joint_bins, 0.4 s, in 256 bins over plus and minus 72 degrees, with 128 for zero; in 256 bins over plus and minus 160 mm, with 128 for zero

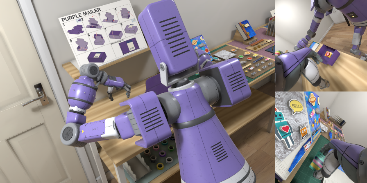R joints 85 39 -34 52 12 -90 80, 607 -517 857, 0 -2 -100, 10 -100 2, 66, tips 15 9 125, 23 92 127, 6 88 125, -10 42 56. L joints 83 49 -28 116 106 -95 -46, 419 144 1041, 16 -8 -98, 24 97 -4, 67, tips 15 -6 125, 24 -88 125, 6 -88 125, -10 -40 66. Torso joints 397. Base. Camera -537 452 1736, 76 -33 -56, -47 -88 -12

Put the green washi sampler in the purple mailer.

128 128 128 128 128 128 128 136 128 128 128 128 128 128 128 128 128 128 128 128 128 128 128 128 128 128 128 178 128 128 128 128 128 128 128 128 128 128 128 128 128 109 105 129
